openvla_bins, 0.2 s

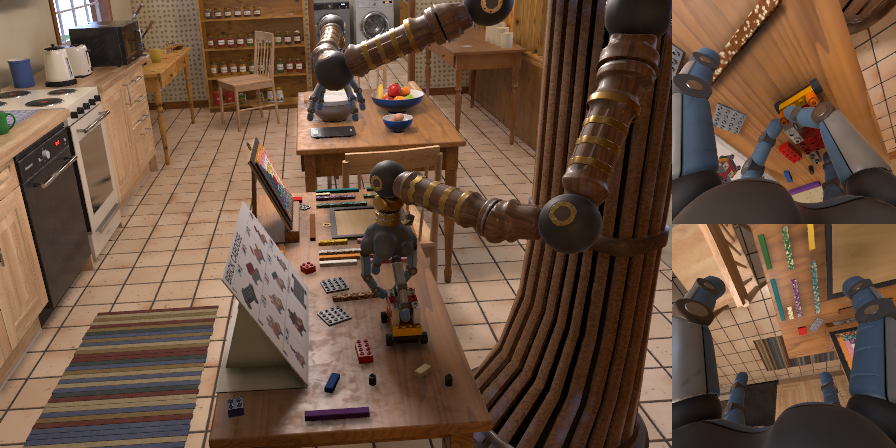R 4 -396 2263, 4 92 39, -83 25 -50, 195, tips 0 -110 179, 109 0 179, 0 109 179, -109 0 179. L 127 159 1540, 4 92 39, 97 -12 19, 10, tips 0 14 178, 115 0 177, 0 -15 178, -119 0 176. Base. Camera 1598, -4 -92 -39

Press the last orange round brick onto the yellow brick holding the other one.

128 128 128 128 128 128 255 128 128 128 128 128 128 128 128 128 128 128 128 128 129 128 128 128 128 0 128 128 128 128 128 128 128 128 128 128 128 128 128 128 128
